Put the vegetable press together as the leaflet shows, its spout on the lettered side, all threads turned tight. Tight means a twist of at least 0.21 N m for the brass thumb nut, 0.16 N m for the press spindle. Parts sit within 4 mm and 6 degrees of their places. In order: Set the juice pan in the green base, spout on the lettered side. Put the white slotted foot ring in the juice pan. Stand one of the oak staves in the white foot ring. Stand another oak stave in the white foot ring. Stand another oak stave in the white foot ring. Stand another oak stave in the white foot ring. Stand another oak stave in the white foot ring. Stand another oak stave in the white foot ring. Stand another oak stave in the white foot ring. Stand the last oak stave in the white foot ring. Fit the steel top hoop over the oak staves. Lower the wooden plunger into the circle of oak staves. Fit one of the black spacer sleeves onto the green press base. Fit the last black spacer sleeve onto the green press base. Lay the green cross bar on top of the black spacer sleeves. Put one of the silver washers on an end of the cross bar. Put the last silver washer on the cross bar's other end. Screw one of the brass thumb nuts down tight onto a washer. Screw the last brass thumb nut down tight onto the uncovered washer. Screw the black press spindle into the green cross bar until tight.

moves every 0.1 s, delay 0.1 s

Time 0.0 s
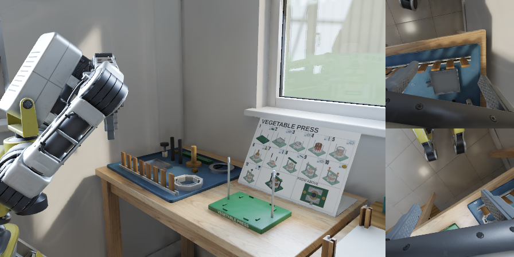C513 R433559495500600500468500595110e450518426 L410576603500600500468500595110e405511532

hold
R500498500 L500498500
R500492500e500492500 L500492500e500492500
R500483500e500483500 L500483500e500483500
R500477500e500478500 L500477500e500479500
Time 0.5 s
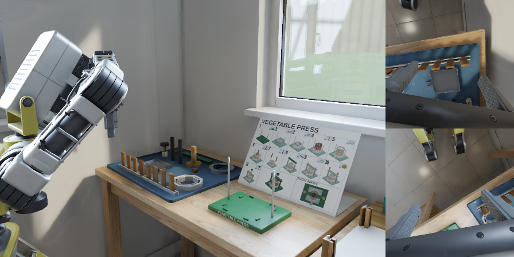C513 R433557495500600500468500595110e450517426 L410573603500600500468500595110e405509532

R500475500e499478500 L500475500e499479500
R500477500e499479500 L500477500e499480500
R500480500e500481500 L500480500e500480500
R500481500e500481500 L500481500e500480500
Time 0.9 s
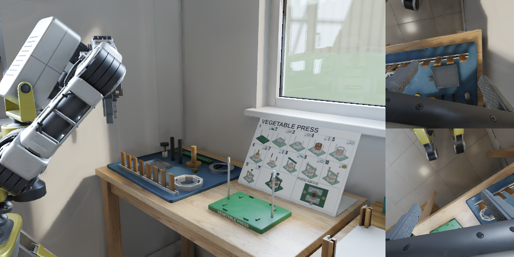C513 R433546495500600500468500595110e450508426 L410563603500600500468500595110e405500532

R500481500e500481500 L500481500e500481500
R500482500e500481500 L500482500e501481500
R500483500e501481500 L500483500e501481500
R500487500e502482499 L500487500e501481501
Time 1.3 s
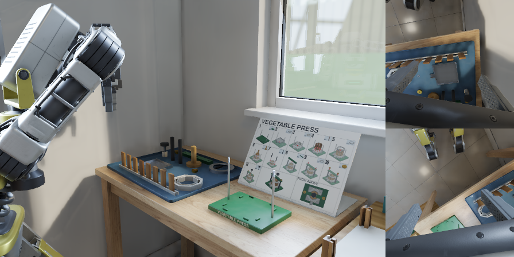C513 R433538495500600500467500595110e450499426 L410554603500600500468500595110e405491532

hold
hold
hold
hold
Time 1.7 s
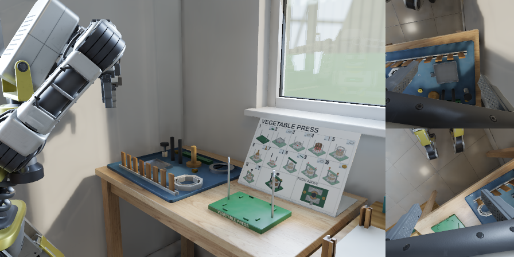C513 R433536495500600500468500595110e450494426 L410552603500600500468500595110e405487532

hold
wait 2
L499500501
L498500502500501501500
L496500503500502501500e503502501
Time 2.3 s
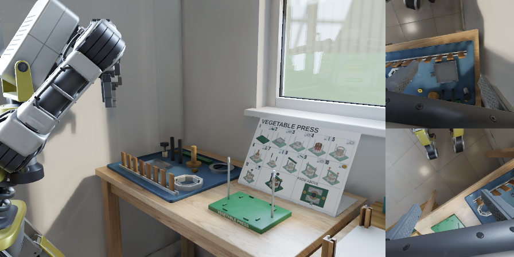C513 R433535495500600500468500595110e450494426 L410552603500600500468500595110e405487532

L495501503500503501500e505503501
L494501504501503501500e505504502
L493501505501503502500e505504503
L492501506500504502500e506505504
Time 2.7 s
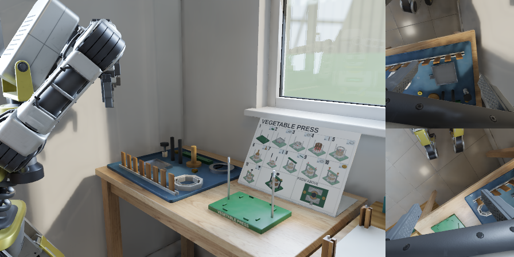C513 R433535495500600500468500595110e450494426 L408553605498600501472499596110e407488533

L491501506500505502500e506506505
L489501507501505503500e507506504
L488501508501506503500e508507505
L487500508501507503500e509508506
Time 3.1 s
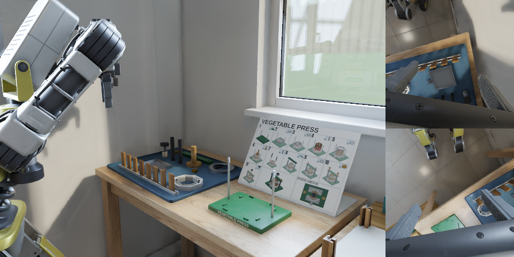C513 R433535495500600500468500595110e450494426 L403553608494600502479497598110e409490535

L486500509501507504500e509510506
L486499509501507505500e510510506
L485498509501509505500e510511506
L483497509501510506500e511512506
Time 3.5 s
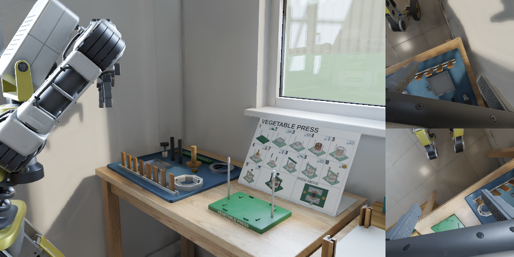C513 R433535495500600500468500595110e450494426 L397553612488599504491495599110e413494538

L482496509501510506500e511514507
L483495509501511507500e511515507
L482494509501511508500e511516507
L482492509501512508500e512517507
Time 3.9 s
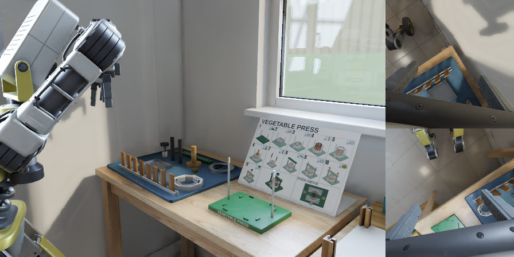C513 R433535495500600500468500595110e450495426 L389551616479598508509494599110e418500541

L483490508501513509500e512518508
L483488507500514510500e511519507
L484486507500515511500e511521508
L485485506499516512500e511522508
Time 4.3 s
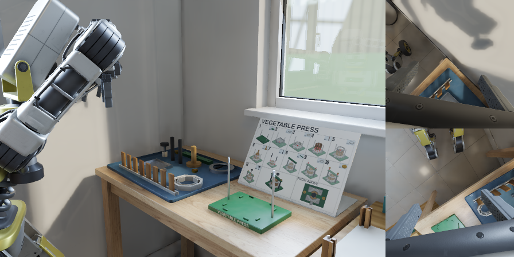C513 R433535495500600500468500595110e450494426 L381546619468594514530496595110e423508545

L487483505499517514500e510523508
L488481505498517515500e510525507
L491479503497518516500e509526508
L494478502496518517500e508526507
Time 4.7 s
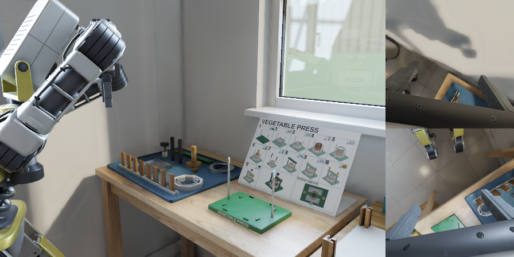C513 R433535495500600500468500595110e450494426 L376538621453586521553508584110e427518548

L498477501495519519500e507528507
L501476500494520520500e507531506
L505475499493519522500e505531508
L509475497492519523500e504531505
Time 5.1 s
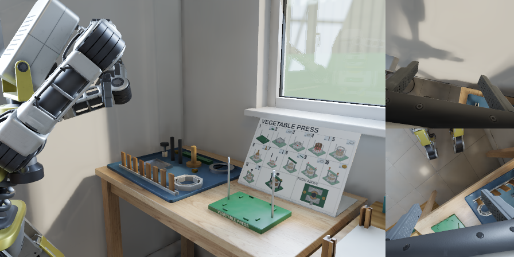C513 R433535495500600500468500595110e450494426 L375527621438572531570533564110e430530551

L514476496490520525500e502533506
L519477494489520527500e501533506
L524479493488519528500e500533503
L528482491486518530500e498534503
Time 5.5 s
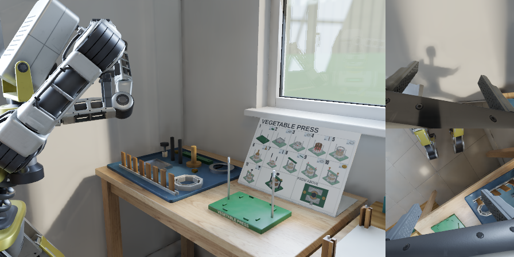C513 R433535495500600500468500595110e450495426 L382516619424550542565568535110e431545553

L533485489485517533500e496536503
L537489488484515535500e493537504
L540494486483512537500e490538505
L542499484483509539500e486540507
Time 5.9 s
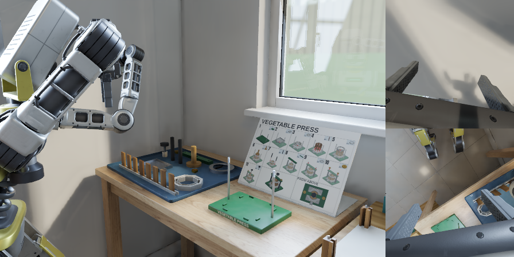C513 R433535495500600500468500595110e450494426 L398510614418521553526597502110e430561555

L536502482488503540500e478542517
L517501485499493534500e468538530
L492496491513486521500e463525539
L474488494526484509500e462512542
